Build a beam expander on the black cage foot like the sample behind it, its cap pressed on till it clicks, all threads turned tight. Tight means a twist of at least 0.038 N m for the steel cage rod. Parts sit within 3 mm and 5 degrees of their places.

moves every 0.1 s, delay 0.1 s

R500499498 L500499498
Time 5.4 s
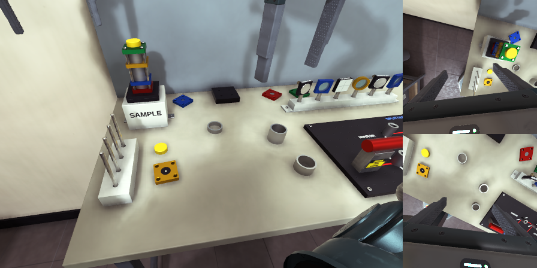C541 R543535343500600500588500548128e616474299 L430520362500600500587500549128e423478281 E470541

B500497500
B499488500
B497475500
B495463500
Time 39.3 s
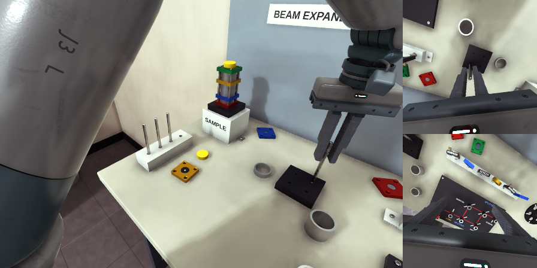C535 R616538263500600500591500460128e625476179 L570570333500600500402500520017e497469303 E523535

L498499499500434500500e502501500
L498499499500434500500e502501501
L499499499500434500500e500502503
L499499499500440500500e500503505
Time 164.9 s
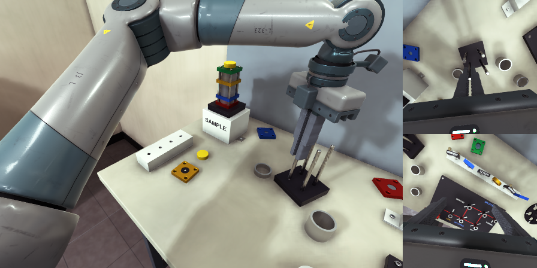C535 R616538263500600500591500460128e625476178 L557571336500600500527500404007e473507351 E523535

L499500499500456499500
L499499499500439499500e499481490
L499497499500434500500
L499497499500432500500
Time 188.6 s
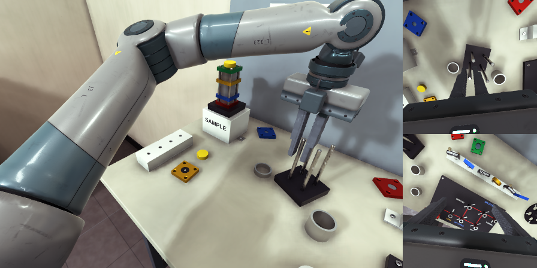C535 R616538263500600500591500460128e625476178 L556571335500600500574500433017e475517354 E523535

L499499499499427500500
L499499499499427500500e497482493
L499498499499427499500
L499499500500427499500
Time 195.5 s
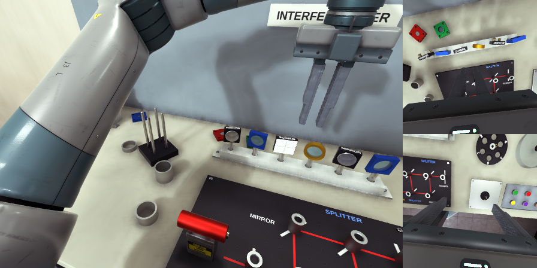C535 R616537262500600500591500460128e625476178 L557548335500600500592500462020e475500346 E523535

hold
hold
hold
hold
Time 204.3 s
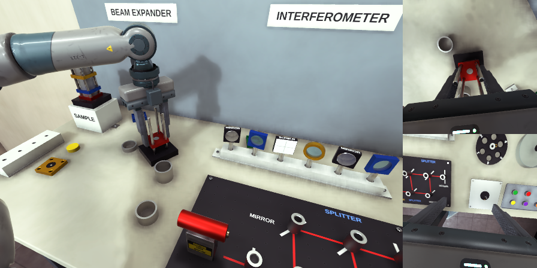C535 R616537263500600500591500460128e625476178 L468584368500600500580500560056e387524342 E523535

L500510499
hold
hold
hold
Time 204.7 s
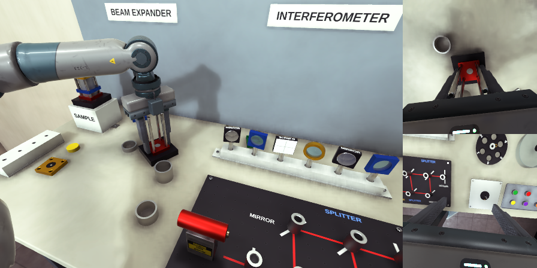C535 R616537263500600500591500460128e625476178 L468589368501600500580500560056e387526342 E523535

hold
L499500499500500500510
L499500499500500500509
hold
L500499499
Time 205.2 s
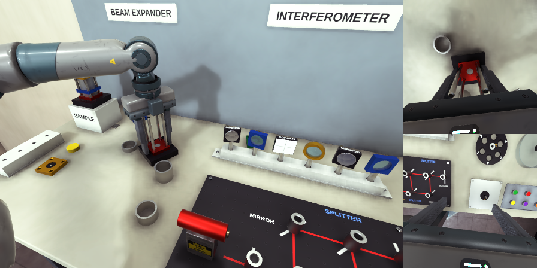C535 R616537263500600500591500460128e625476178 L468589368500600500580500560065e387526342 E523535

L500497499
L500487499
L500475499
L500458499
L500445499e507478497
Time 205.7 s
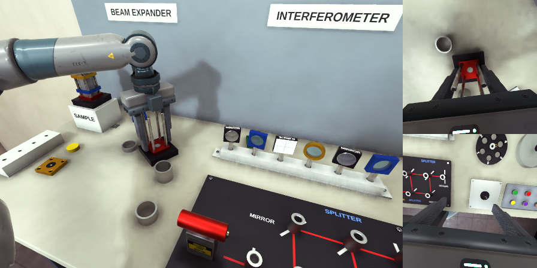C535 R616537263500600500591500460128e625476178 L468586368500600500580500560065e387525342 E523535

L500437499e509472496
L499434499e510470495
L497434499e511471495
L492437500e508475494
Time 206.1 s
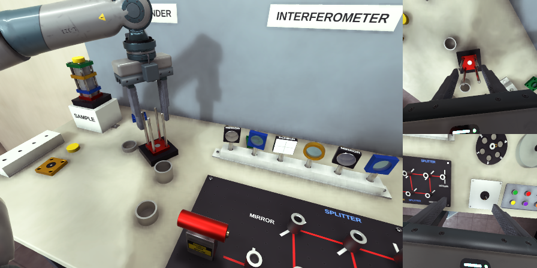C535 R616538263500600500591500460128e625476178 L468565368501600500580500560065e389517340 E523535

L476450505500499500500e496485490
L459469509500498500493e482492482
L448493512500497500500e471505480
L446513512e467517481
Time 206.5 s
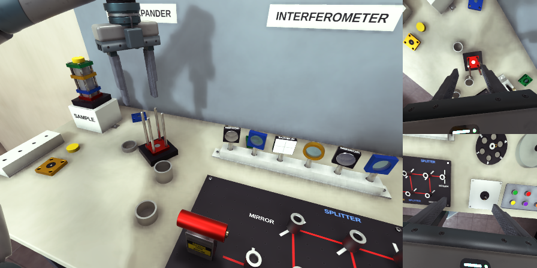C535 R616538263500600500591500460128e625476178 L459550370501600500579500562058e388511337 E523535

L455529510501498501500
L466541507
L480547504
L489551502
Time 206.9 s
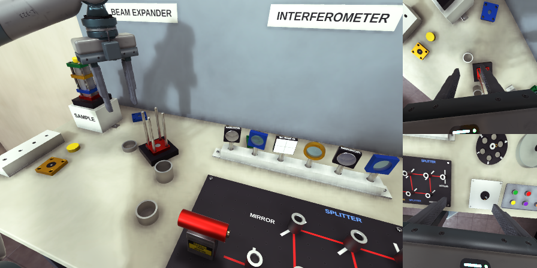C535 R616537263500600500591500460128e626476178 L446559374500600500578500563058e378518332 E523535

L496553500500500500500
L499552499e491519498
L500545499
L500535499
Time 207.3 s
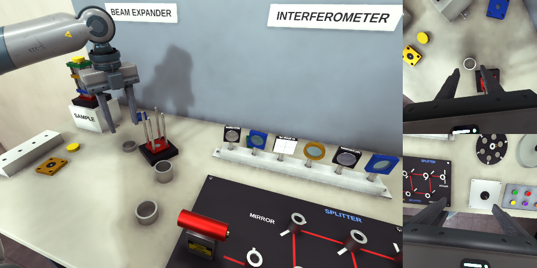C535 R616537263500600500591500460128e625476178 L444575374500600500577500563058e373526331 E523535

L500522499
hold
hold
hold
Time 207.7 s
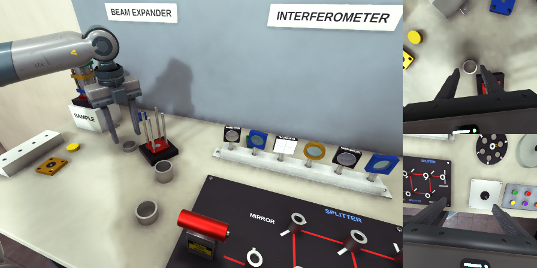C535 R616537263500600500591500460128e625476178 L444584374500600500577500563058e372529330 E523535

hold
hold
hold
hold
L501499499
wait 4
L499510499
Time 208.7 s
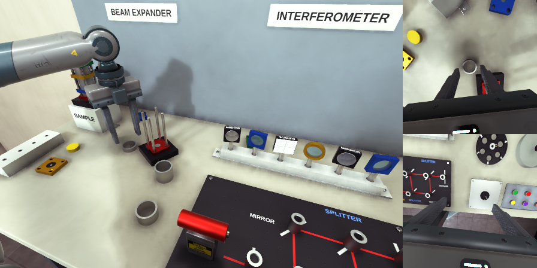C535 R616537263500600500591500460128e625476178 L444584374500600500578500563058e372529330 E523535

L499521499
L499526499
L499524499
L499515499
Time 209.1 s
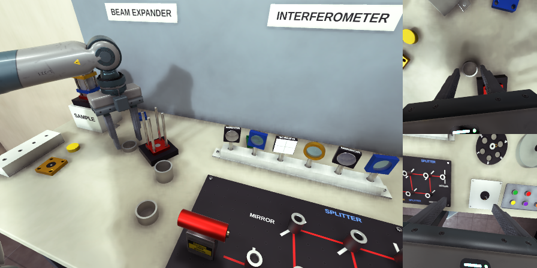C535 R616537263500600500591500460128e625476178 L444590374500600500578500563058e371531330 E523535

hold
hold
L500500499500500500481
hold
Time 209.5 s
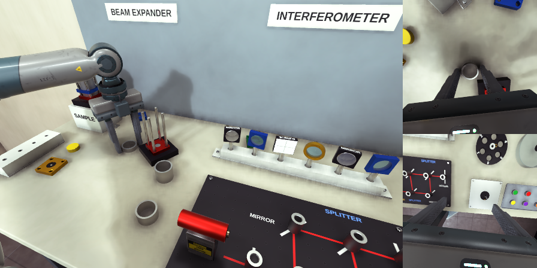C535 R616537263500600500591500460128e625476178 L444593374500600500578500563058e371533330 E523535

hold
hold
L500497499
L500488499
L500475499
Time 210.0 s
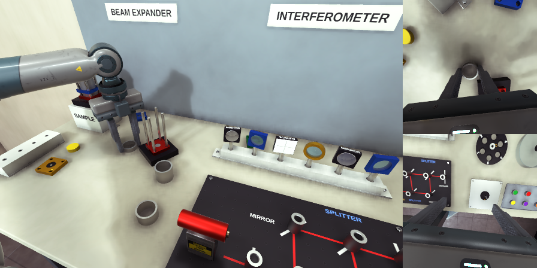C535 R616537263500600500591500460128e625476178 L444593374500600500578500563045e371533330 E523535

L500457499e505483500
L500442499500501500500e508477501
L500433498e510472501
L501429498500502501500
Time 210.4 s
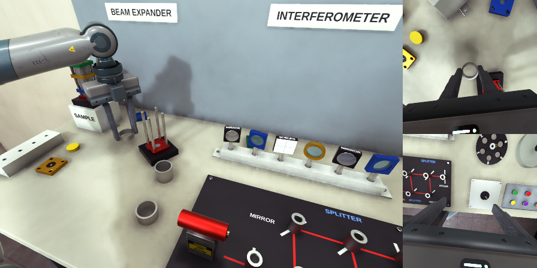C535 R616537263500600500591500460128e625476178 L444579374501600500578499563045e372529330 E523535

L507429497
L516432495
L533446490500501500500e530464511
L548462486500502500500e535465513
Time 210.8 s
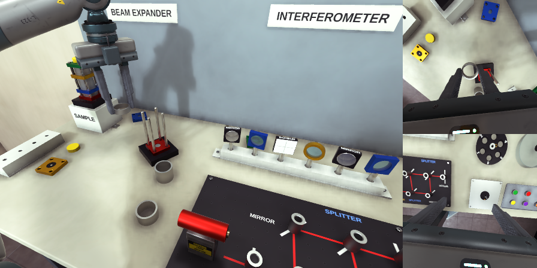C535 R616537263500600500591500460128e626476178 L447557373500600500579500562045e377519332 E523535

L555481485e536471515
L554496485e534480516
L540510489e523491513
L524518493
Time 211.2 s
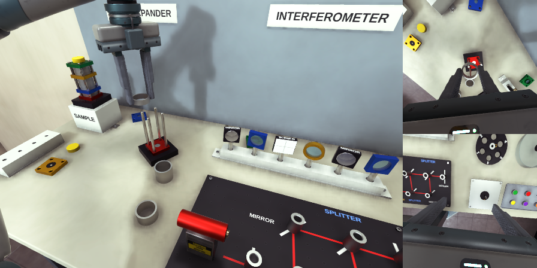C535 R616538263500600500591500460128e625476178 L463551369499600500580500560045e388509336 E523535

L510515496
hold
hold
L500500499
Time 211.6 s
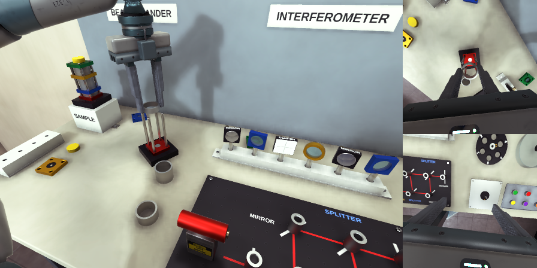C535 R616538263500600500591500460128e625476178 L468556368500600500580500560045e391509338 E523535

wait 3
L499502500
L499506500
L499509500500501500500
L500512500
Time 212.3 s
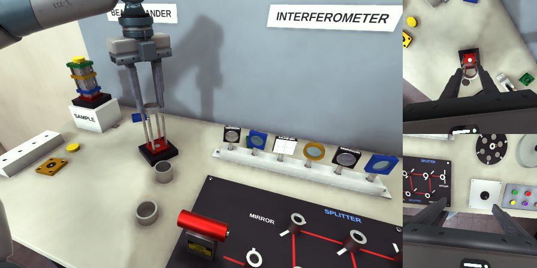C535 R616538263500600500591500460128e625476178 L468557368500600500580500560045e391510338 E523535

L500516499
L500523499
L499531499
L499538499e495515503
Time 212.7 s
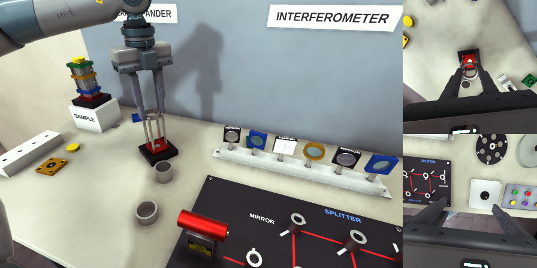C535 R616538263500600500591500460128e625476178 L468562368500600500580500560045e390512339 E523535

L499542499e495516503
L500543499e495516503
L500539499
L500535499
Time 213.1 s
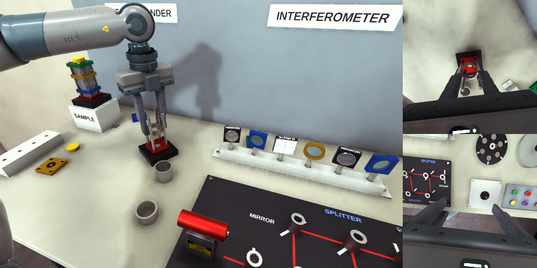C535 R616537263500600500591500460128e625476178 L468575368500600500580500560045e388517340 E523535

L500526499
L500518499
L500510499
hold
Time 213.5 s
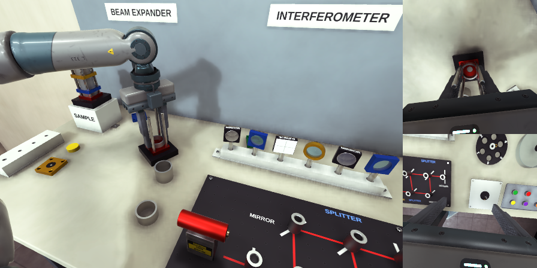C535 R616537263500600500591500460128e625476178 L468584368500600500580500560045e387522341 E523535

hold
hold
L499500499500500500511
hold
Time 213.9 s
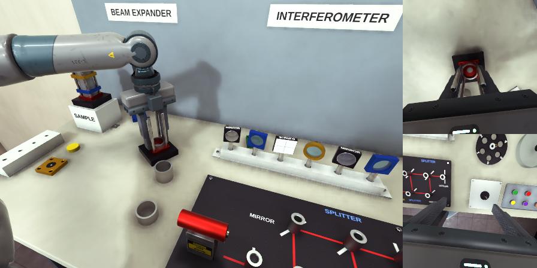C535 R616537263500600500591500460128e625476178 L468586368500600500580500560045e387522341 E523535

hold
hold
L500491499
L500479499
L500461499
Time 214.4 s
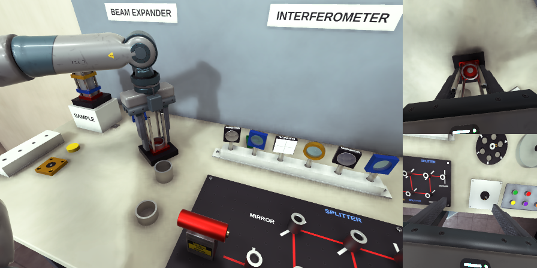C535 R616537263500600500591500460128e625476178 L467586368500600500580500560056e387522341 E523535

L500445499e507476495
L500434499e509470494
L500428499e512468494
L496432506500501500500e512472495
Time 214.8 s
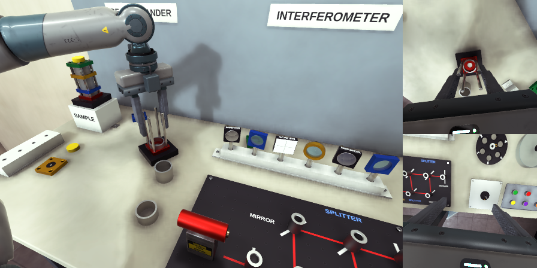C535 R616537263500600500591500460128e625476178 L468571368500600500580500560056e388516339 E523535

L489441519501503501500
L480457534501505501512
L473474548501508501500e508495503
L468489557501509501500e507495502
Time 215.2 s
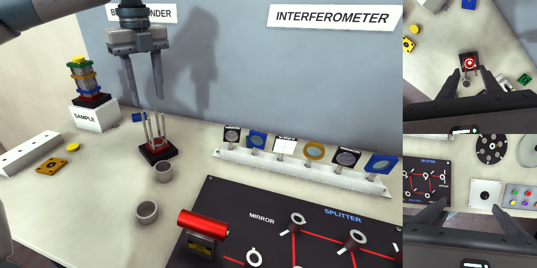C535 R616538263500600500591500460128e625476178 L465551373500600501582500558058e391508338 E523535

L465497563502510502500e509497504
L464499564503510502500e512499507
L464500564503510502500e515503511
L464504564503511502500e518505513
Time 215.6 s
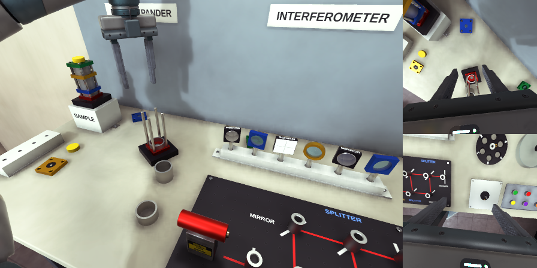C535 R616537263500600500591500460128e625476178 L455548393500600501587500548068e394507339 E523535

L465511563503512502500
L468522557503510501500
L474534546503507501500
L481545533503504501500
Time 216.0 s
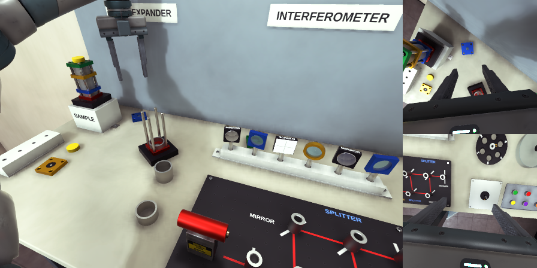C535 R616537263500600500591500460128e625476178 L444551413499600503593500537068e400510344 E523535

L488553520
L494557510
L498559503e488524503
L500555500
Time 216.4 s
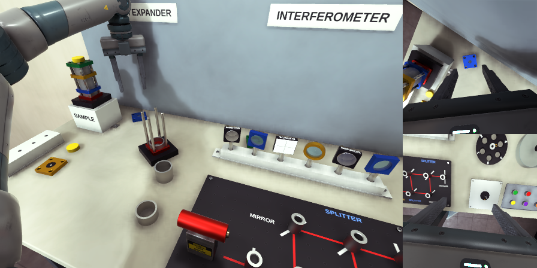C535 R616537262500600500591500460128e625476178 L439567422498600505594500534068e399518347 E523535

L500546499
L500533499
L500518499
hold
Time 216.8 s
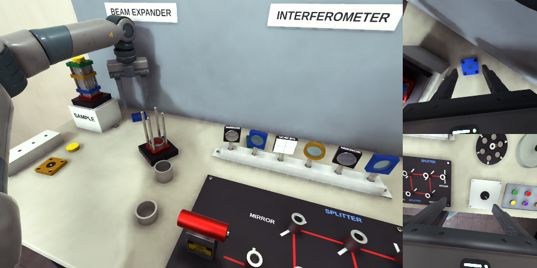C535 R616537262500600500591500460128e625476178 L439582423498600505594500534068e396524347 E523535

hold
hold
L500509498
L501518498
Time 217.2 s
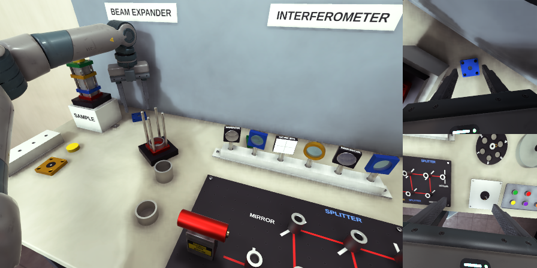C535 R616537263500600500591500460128e625476178 L439585423498600505594500534068e395525347 E523535

L500524498
L500521499
L500514499
hold
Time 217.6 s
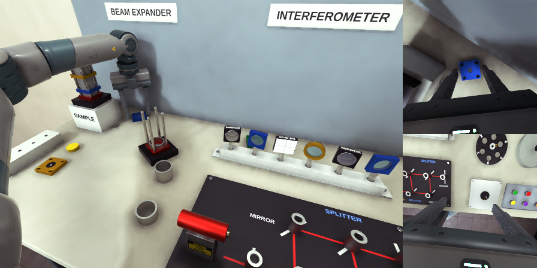C535 R616537263500600500591500460128e625476178 L439592422498600505594500534068e394528347 E523535

hold
L500499499500500500480
hold
hold
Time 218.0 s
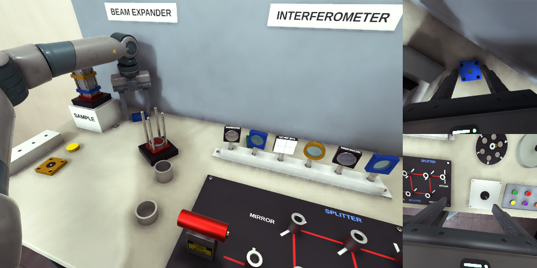C535 R616537263500600500591500460128e625476178 L439594422498600505594500534056e394529347 E523535

hold
L501497499
L501489499
L500478499
L500462499
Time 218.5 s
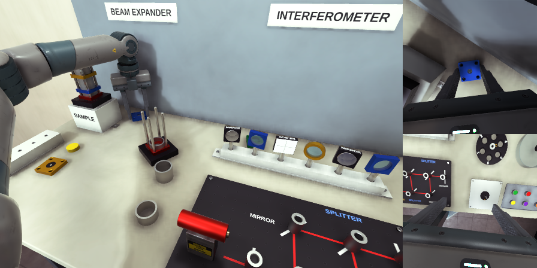C535 R616537263500600500591500460128e625476178 L439593422498600505594500534056e394528347 E523535

L500448498e510477499
L500438499
L500434498
L500433499
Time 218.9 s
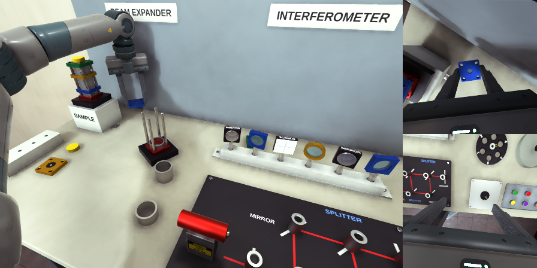C535 R616537262500600500591500460128e625476178 L439576422499600505594500534056e396522347 E523535

L500434499
L500434499
L500437498
L500446498
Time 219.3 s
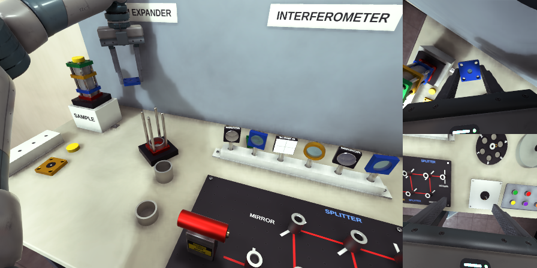C535 R616537263500600500591500460128e625476178 L439555423499600505594499534056e402513346 E523535

L500459498
L500475498
hold
hold
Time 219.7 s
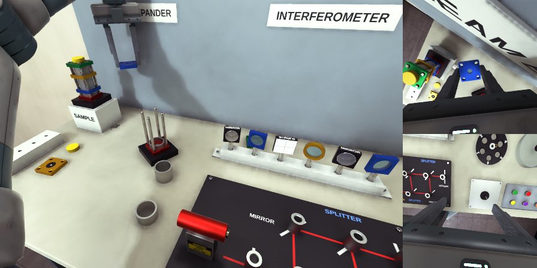C535 R616537263500600500591500460128e625476178 L439542422498600505594500534056e409507346 E523535

hold
hold
L500499499 B500496502
B499486509
B499472518
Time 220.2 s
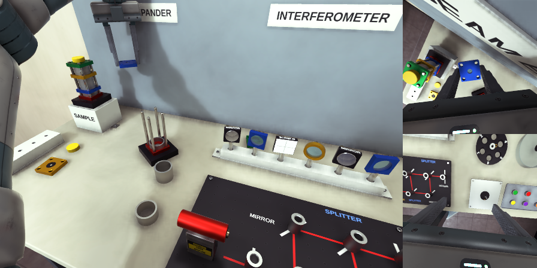C535 R616537262500600500591500460128e626476178 L439542422498600505594500534056e410506346 E523535

B499458527
B499448533
B498442536
B498441537
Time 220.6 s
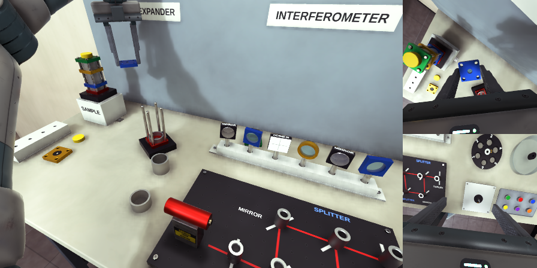C535 R617537262500600500591500460128e626476177 L440542422498600505594500534056e410506346 E523535

B499444536
B499452531
B499463524
B499477515
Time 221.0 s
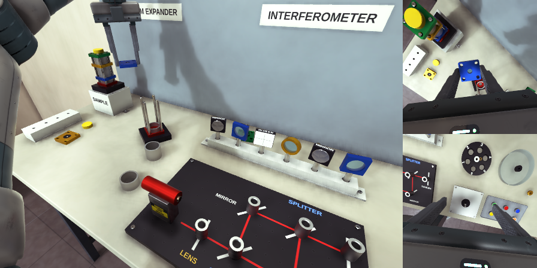C535 R616538263500600500591500460128e625476178 L439541423498600505594500534056e409506347 E523535

hold
hold
hold
hold
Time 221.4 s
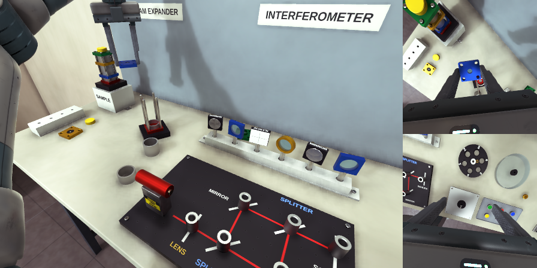C535 R616537263500600500591500460128e625476178 L439541423498600505594500534056e409506347 E523535

hold
hold
hold
hold
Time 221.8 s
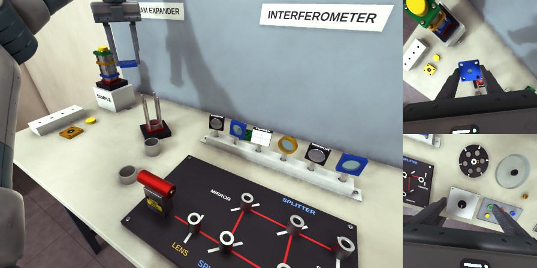C535 R616537262500600500591500460128e625476178 L439541422498600505594500534056e409506346 E523535

L500499498
L507499490500499500500
L515498480500498500500e490495493
L525498467500497500500e485491488
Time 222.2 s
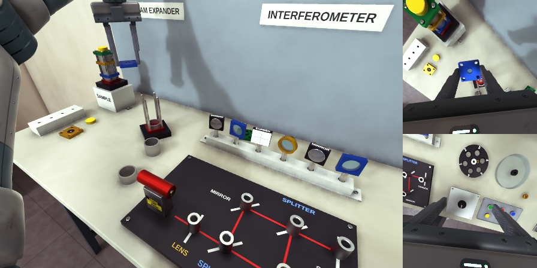C535 R616537262500600500591500460128e625476178 L440542422498600505594500534056e409506346 E523535

L532498457500496500500e483490486
L537501450499495499500e484493488
L538504449499495499500
L533511456499496499500
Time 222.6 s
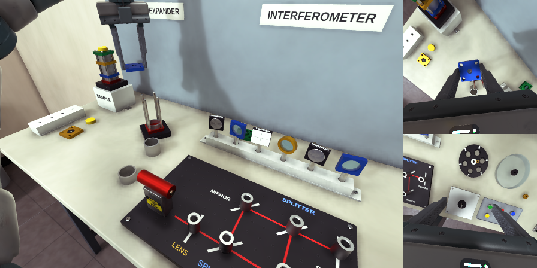C535 R616537262500600500591500460128e625476178 L449542410497600506592500538056e403503342 E523535

L526518465499497499500
L518523476
L511526484
L506527490
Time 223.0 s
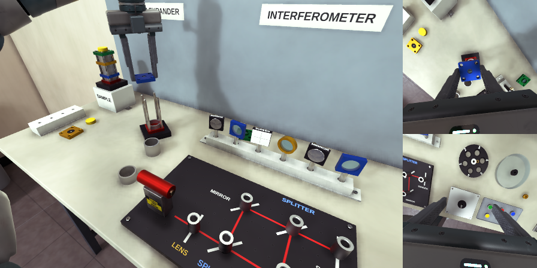C535 R616538263500600500591500460128e625476178 L459547398498600505591500542056e399504340 E523535

L503525494
L501516497
hold
L500502499
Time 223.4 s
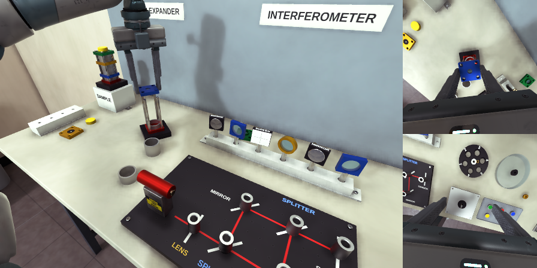C535 R616537263500600500591500460128e625476178 L460555395498600505591500542056e396508341 E523535

hold
L500499499
hold
L500501499500499500500
L500504498
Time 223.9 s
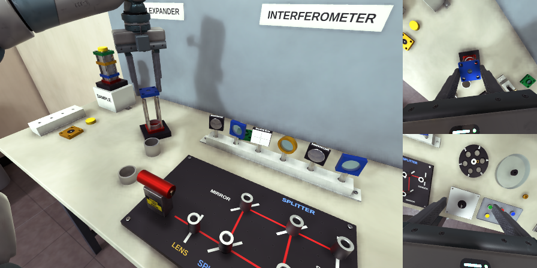C535 R616537263500600500591500460128e625476178 L460556395498600505591500542056e396509341 E523535

L501508498
L500511499e500502501
L500517499
L500525499
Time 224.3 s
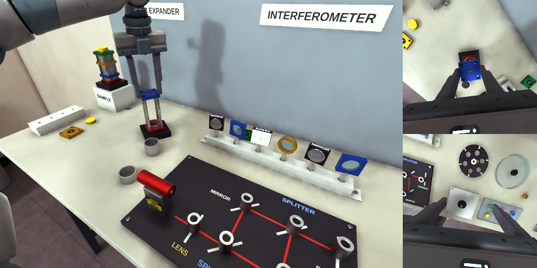C535 R616537263500600500591500460128e625476178 L460558395498600505590500543056e396510341 E523535

L500534499
L499540499
L499543499
L500541499e496515504
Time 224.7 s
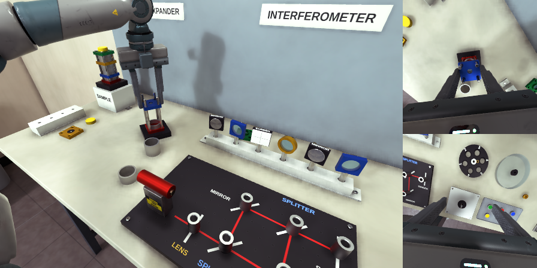C535 R616537263500600500591500460128e625476178 L461567395498600505590500543056e394514342 E523535

L500534499
L500525499
L500515499
hold
